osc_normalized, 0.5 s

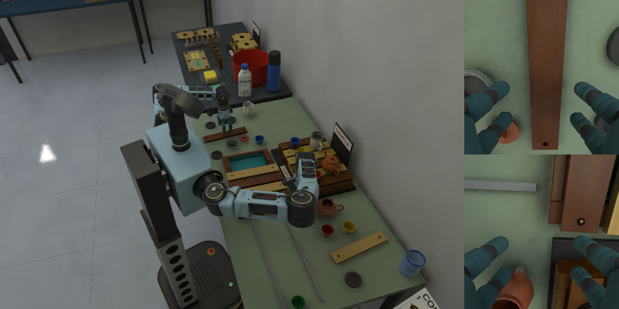R 466 -216 935, 0 1 -100, 22 97 1, 65, tips 19 -41 131, 19 40 131, -19 40 131, -19 -41 131. L 441 406 906, 0 -1 -100, 22 98 -1, 64, tips 19 40 131, 19 -40 131, -19 -40 131, -19 40 131. Base. Camera -203 -870 2072, 34 63 -70, 86 -51 -4

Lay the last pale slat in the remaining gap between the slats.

[0.213, -0.711, -0.001, 0.002, 0.000, 0.069, -0.15, 0.000, 0.000, 0.000, 0.000, 0.000, 0.000, 0.000, 0.000, 0.000, 0.000, 0.000, 0.000, -0.004, 0.003, -0.009, -0.004, -0.010, 0.011, -0.15, 0.000, 0.000, 0.000, 0.000, 0.000, 0.000, 0.000, 0.000, 0.000, 0.000, 0.000, 0.000, 0.000, 0.000, 0.000]
